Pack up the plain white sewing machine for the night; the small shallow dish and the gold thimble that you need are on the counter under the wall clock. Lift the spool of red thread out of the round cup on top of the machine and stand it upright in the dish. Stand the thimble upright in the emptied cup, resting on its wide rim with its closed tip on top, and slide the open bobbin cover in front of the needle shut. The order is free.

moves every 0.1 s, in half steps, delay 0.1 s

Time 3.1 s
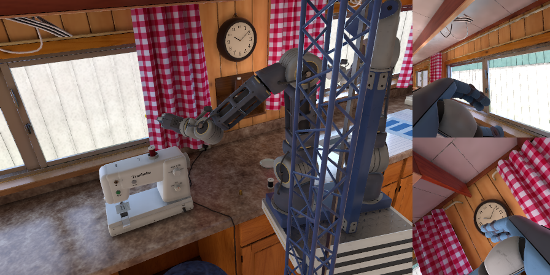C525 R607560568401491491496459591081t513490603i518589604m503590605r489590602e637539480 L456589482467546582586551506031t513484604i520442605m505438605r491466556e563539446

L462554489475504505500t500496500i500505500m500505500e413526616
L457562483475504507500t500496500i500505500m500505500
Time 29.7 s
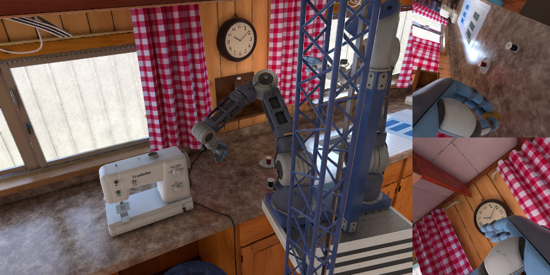C525 R607560568401491491496459591081t513490603i518589604m503590605r489590602e637539480 L500648519481595524421500438008t513473605i520453605m505451605r492465548e554570522

L437414488500476500500e486470462
L431420486500474500500e478484477
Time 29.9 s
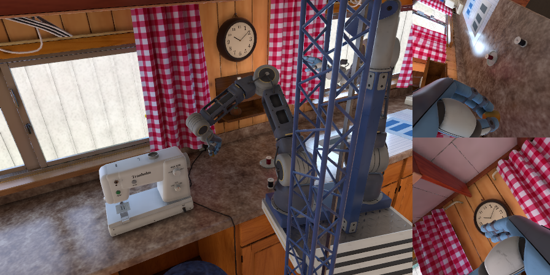C525 R607560568401491491496459591081t513490603i518589604m503590605r489590602e637540480 L493639517479595522427500431008t513473605i520453605m505451605r492465548e553564516

L425428486502474501500e467482469
L417436484502474501500e459480463
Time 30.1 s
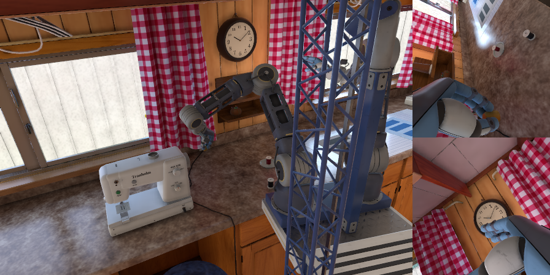C525 R607560568401491491496459591081t513490603i518589604m503590605r489590602e637540480 L485630516477595520434500424008t513473605i520453605m505451605r492465548e551562513

L411446482500474500500
L405456482499474502500
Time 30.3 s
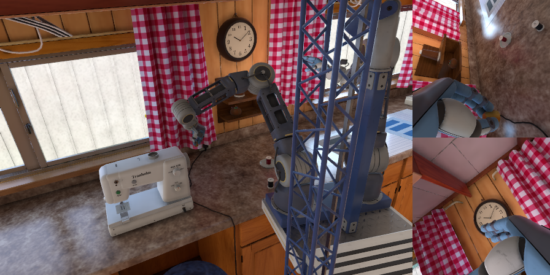C525 R607560568401491491496459591081t513490603i518589604m503590605r489590602e637540480 L475623514475595518442500418008t513473605i520453605m505451605r492465548e546560509

L401470483499474502500t499491498i500503499r500499500
L397480480502476501500
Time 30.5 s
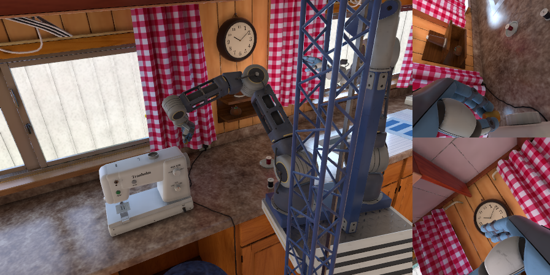C525 R607560568401491491496459591081t513490603i518589604m503590605r489590602e637540480 L465619512473595514451499413008t513473605i520453605m505451605r492465548e539561507

L396490479502476501500r500499499e421538491
L397496480499476502500e422542489
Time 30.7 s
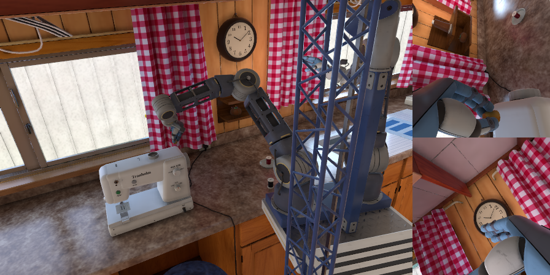C525 R607560568401491491496459591081t513490603i518589604m503590605r489590602e637539480 L450617510472595512461500408008t513472605i520453605m505451605r492464547e526566505

L407506483499480502500e430540483
L419514484502484501500e437538481
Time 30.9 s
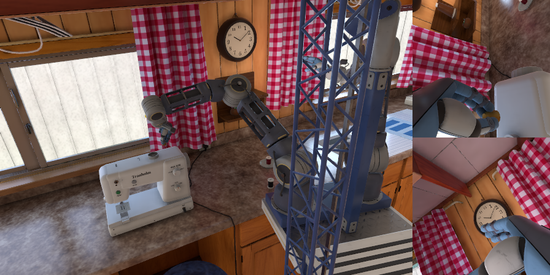C525 R607560568401491491496459591081t513490603i518589604m503590605r489590602e637539480 L442618508471595509467499406008t513472605i520453605m505451605r492463547e522569504

L445520488
L469520491
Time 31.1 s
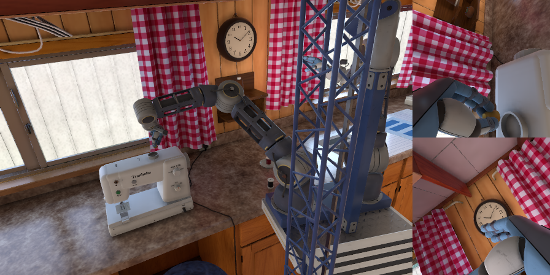C525 R607560568401492491496459591081t513490603i518589604m503590605r489590602e637540480 L433620507471595508472500404008t513472605i520453605m505451605r492463547e515573502

L488512497t499493498
L499502498499498502500t499495498i499501500r500501501
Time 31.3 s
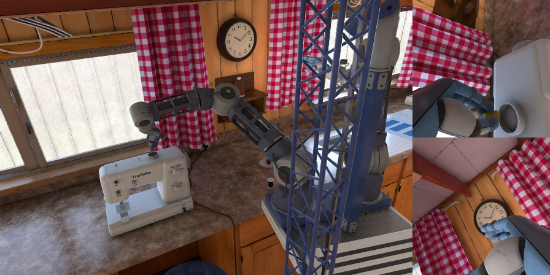C525 R607560568401491491496459591081t513490603i518589604m503590605r489590602e637539480 L431622506471595508472500404008t513472605i520453605m505451605r492463547e511575501

Lr500501502
hold
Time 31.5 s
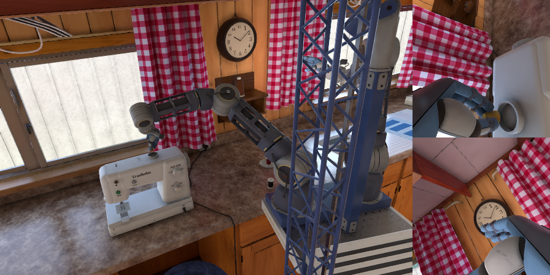C525 R607560568401491491496459591081t513490603i518589604m503590605r489590602e637539480 L431622506470595508473499404008t513473605i520453605m505451605r492464548e511576501

L501498496t500494498
hold
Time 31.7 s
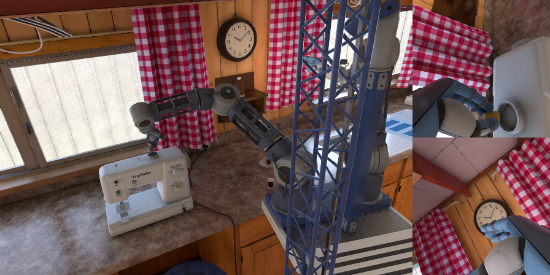C525 R607560568401491491496459591081t513490603i518589604m503590605r489590602e637539480 L431622506470595508473499404008t513473605i520453605m505451605r492464548e511576501

L501504496
L503512497
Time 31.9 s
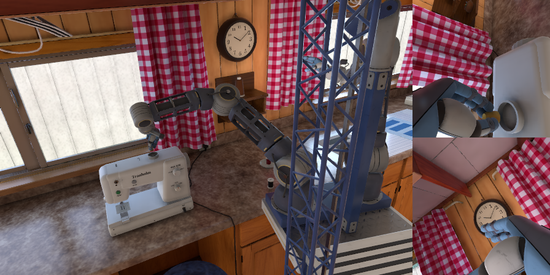C525 R607560568401491491496459591081t513490603i518589604m503590605r489590602e637539480 L431622506470595508473499404008t513473604i520453605m505451605r492464548e511576501

L503522497
L501528498
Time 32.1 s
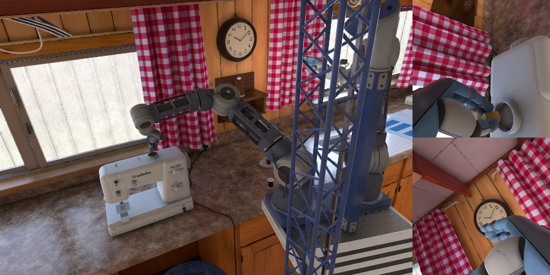C525 R607560568401491491496459591081t513490603i518589604m503590605r489590602e637539480 L431624506470595508473499404008t513473604i520453605m505451605r492464549e511576501

L501526498
L501520496
